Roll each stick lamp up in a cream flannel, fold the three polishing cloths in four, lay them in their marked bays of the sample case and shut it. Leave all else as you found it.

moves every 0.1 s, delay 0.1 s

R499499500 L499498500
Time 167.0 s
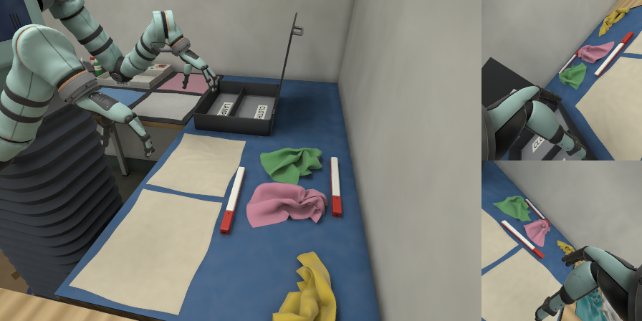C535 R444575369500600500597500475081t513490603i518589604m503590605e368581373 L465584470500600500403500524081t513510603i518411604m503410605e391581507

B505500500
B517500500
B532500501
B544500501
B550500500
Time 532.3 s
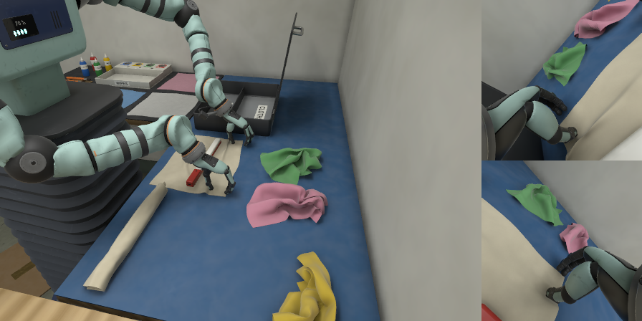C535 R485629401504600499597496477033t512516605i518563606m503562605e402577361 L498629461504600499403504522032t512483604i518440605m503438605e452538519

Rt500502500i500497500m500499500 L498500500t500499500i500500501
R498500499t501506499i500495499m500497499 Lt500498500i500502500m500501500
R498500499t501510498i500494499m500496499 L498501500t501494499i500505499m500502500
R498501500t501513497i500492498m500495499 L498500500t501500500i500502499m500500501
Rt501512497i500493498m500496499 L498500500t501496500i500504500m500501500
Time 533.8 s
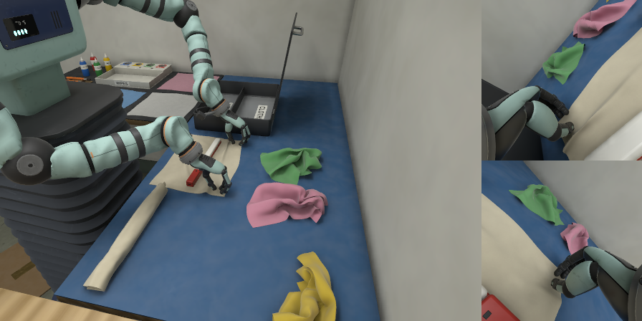C535 R483630401505600499597495477008t514532603i518549604m503556605e400578361 L496629461504600499403504522013t513473603i518451604m504445605e451538520

Rt499496501i500502500 Li500503499m500503499
Ri500501501m500497500 Lt500499500i500501500m500501500
Rt500496501i500501501 Lt500502501i500500501
Lt500503501i500499501
Ri500501500 Lt500504502i500498501m500500501
Li500499501
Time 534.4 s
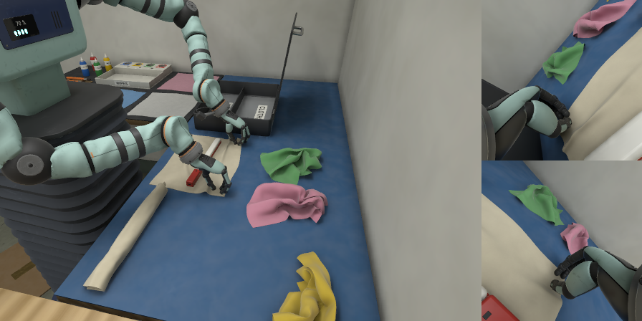C535 R483629401505600499597495477011t513530603i518551605m503556605e400578361 L496630461504600499403504522004t514467602i518454604m504447604e451538520

R498501500t500496501i500501500 L499498499i500499501
R498497499t500495501i500502500m500498500 L499495499t499505501i500496501m500499500
R498494499t499492501i500505500m500501500 L499491498501500501500t499508501i500493501m500497500
R498490498500500501500t499492501i500507500m500504500 L499488498t499510501i500489501m500494500
R497488497t500495501m500504500 L498488496t500506501i500493501m500497501
R494487495500500501500t500496500 L494488491500501500500t500507501i500493501m500495501
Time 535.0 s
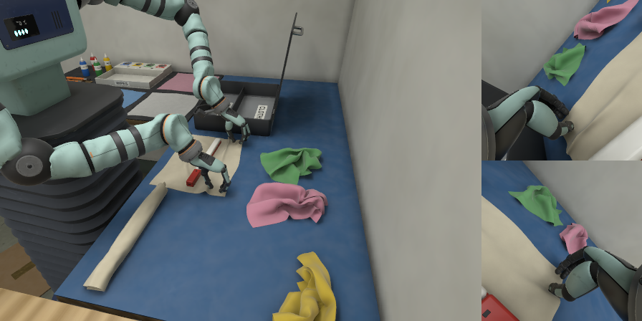C535 R483627401503600499597496477020t513523604i518555605m503556605e399578360 L496627461503600500403503522016t513475604i518447605m504445605e451536520

R490488493i500502500m500502500 L489489487t500504500i500497500m500497500
R484488489 L482490479500501500500t500505500i500495500m500496500
R479487486t500499500 L476490472t500502500i500498500m500499500e504506491
R476486484501500501500e480507486 L473490468500501500500t500504500i500496500m500497500e505509487
R474487484t500499500i500501500m500501500e482505482 L471491467m500497500e504513485
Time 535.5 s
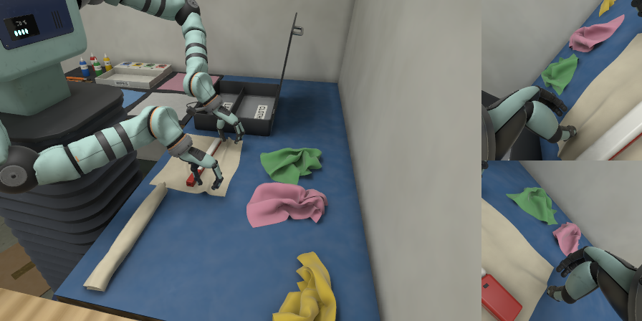C535 R476621396503600499597497477028t512519604i518559605m503560605e392581357 L489622452503600499403503524030t512482604i518439606m504439605e453537518

R474488484e484502478 L471492467500501500500t500504500i500496500m500496500e503515483
R476490485t500499500i500501500e488500477 L474493469500502500500i500498500e503515482
R480491488e489500483 L478494474t500504500i500497500m500497500e502513484
R485493491 L484495482e501510488
L491496491
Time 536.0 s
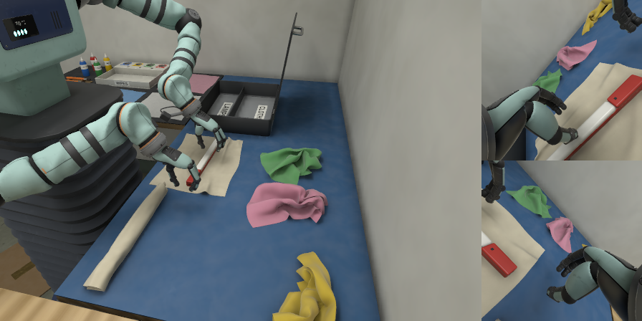C535 R464615388502600500597498477030t512518604i518560605m503561605e383583346 L475618435503600499404503526038t512486604i518435606m503435605e454544510

hold
hold
R499499500
hold
Lt501499500
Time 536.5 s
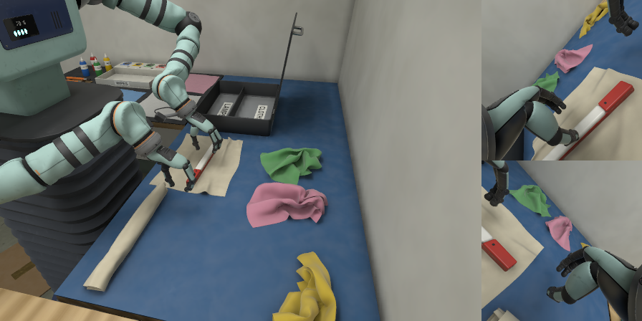C535 R462615387502600500597499477030t512518604i518561605m503561605e382583345 L473617433503600499404503526042t512488604i518434606m503434605e454546508

L497503500
L496509501500500499500i500501500m500501500
L495513501
L495514501t500499500
L496512500500499500500
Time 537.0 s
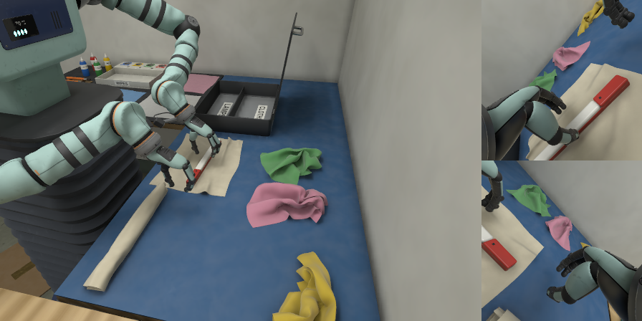C535 R462615387502600500597499477030t512518604i518561605m503561605e382583345 L472622433504600499404504526040t513487604i518434606m503434605e453548508

L498510500i500501500m500501500
L499507500
L499505500
L498503500
hold
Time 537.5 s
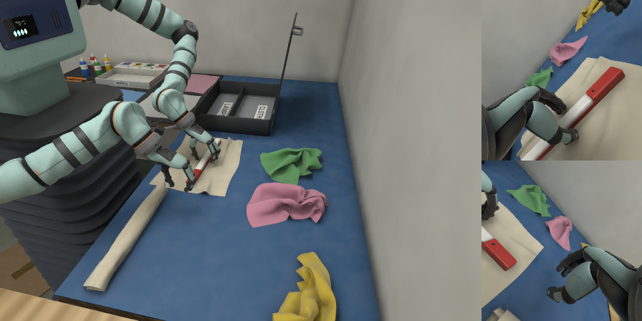C535 R462615387502600500597499477030t512518604i518561605m503561605e382583345 L471627433504600499403504525039t513487604i518435606m503435605e451552507

hold
Li500502500m500501500
Lt500499500
Lt500494499i500504499m500502499
Lt500497500i500502500m500503500
Lt500497500i500503500m500502500
Lt500501500i500500501m500500501
Lt500498500i500502500m500501500
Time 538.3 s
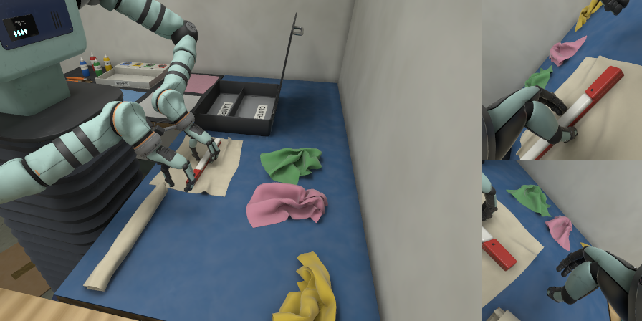C535 R462615387502600500597499477030t512518604i518561605m503561605e382583345 L471628433504600499403504525032t513483604i518439605m504438605e451552507

Lt500501501
Lt500499501
Lt500495499i500506499m500503499
Lt500496500i500501500m500503500
Lt500494499i500503500m500502500
Lt500490498i500505498m500503499
Lt501487497i500509498m500504499
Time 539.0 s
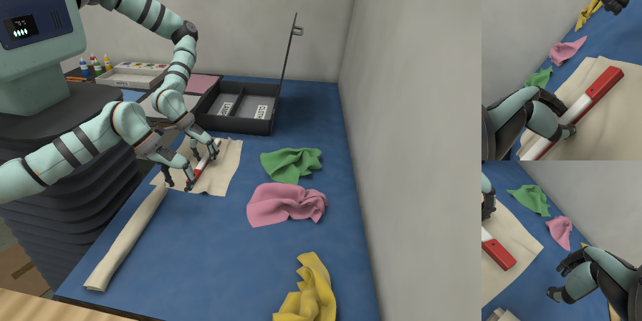C535 R462615387502600500597499477030t512518604i518561605m503561605e382583345 L471628433504600499403504525023t513478604i518443605m504441605e451552507

Lt501486496i500510497m500505498
Lm500504499
Li499510497m500504499
hold
Lt501487496i499511497m500504499
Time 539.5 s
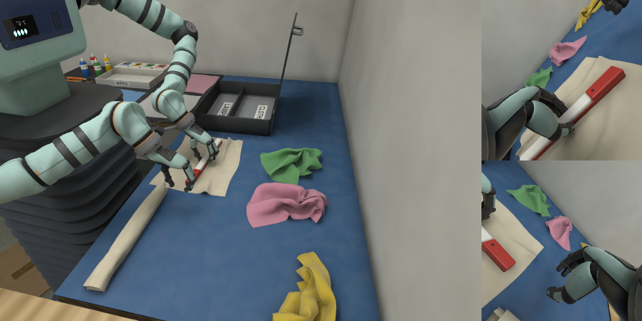C535 R462615387502600500597499477030t512518604i518561605m503561605e382583345 L471628433504600499403504525018t513475604i518445605m504444604e451552507

hold
hold
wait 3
L499497500e503497499
L498495500
L496495500
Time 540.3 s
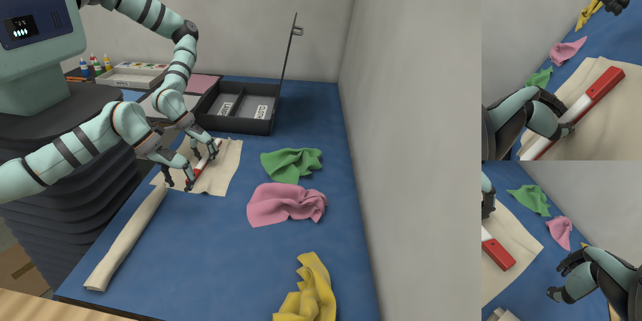C535 R462615387502600500597499477030t512518604i518561605m503561605e382583345 L471627433504600499403504525018t513475604i517445605m503444604e451551507

L495495501500499500500
L493496502
L490498502500499500500
L489499502
L490499502500499500500
